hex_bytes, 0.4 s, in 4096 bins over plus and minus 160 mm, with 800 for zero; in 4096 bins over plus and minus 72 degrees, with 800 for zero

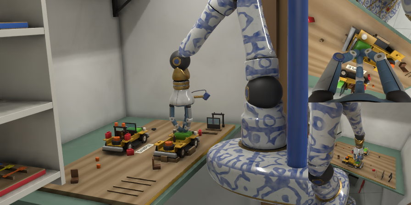R 86 382 1400, 0 100 0, -49 0 -87, 2, tips 0 -9 147, 8 4 147, -8 5 147. Base. Camera 471, -1 20 98, 100 6 0

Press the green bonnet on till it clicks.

7F880D8C27FE80E800FF780081B7EF7EA7F980381B7ED7F87FF7FD7FF
